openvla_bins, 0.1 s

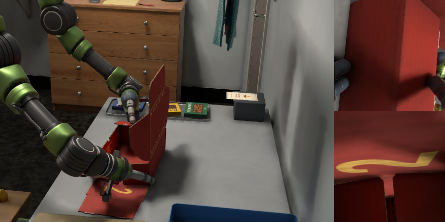R -123 184 1335, 9 30 95, -98 -13 13, 126, tips 0 -85 138, 12 81 141, -12 86 138. L -102 60 1517, 17 80 -57, -7 -57 -82, 94, tips 0 56 146, 12 -54 146, -12 -57 147. Camera 1486, 3 -92 -38

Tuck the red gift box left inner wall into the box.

128 128 128 128 128 128 255 128 128 128 128 128 128 128 129 127 128 128 128 128 128 128 163 128 120 128 128 136 128 128 128 127
